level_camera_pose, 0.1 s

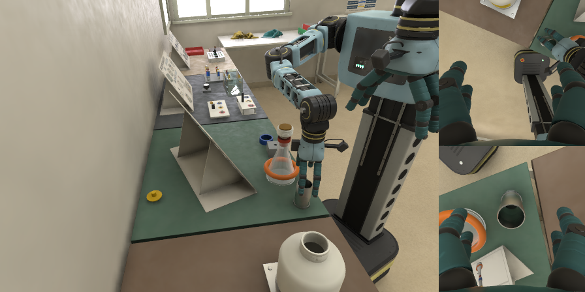R 231 498 579, 0 100 0, -20 0 -98, 112, tips 19 -65 131, 19 66 131, -19 66 131, -19 -66 131. L 302 221 423, 0 100 0, -48 0 88, 112, tips 19 66 131, 19 -66 131, -19 -66 131, -19 66 131. Base. Camera 613, -3 54 84, 100 6 0
R558625395500600500480500402112t500500500i500500500m500500500r500500500 L576555356500600500452500588112t500500500i500500500m500500500r500500500 B500500500

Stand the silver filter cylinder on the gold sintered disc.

R558628395500600500480500402101t500512500i500488500m500488500r500512500
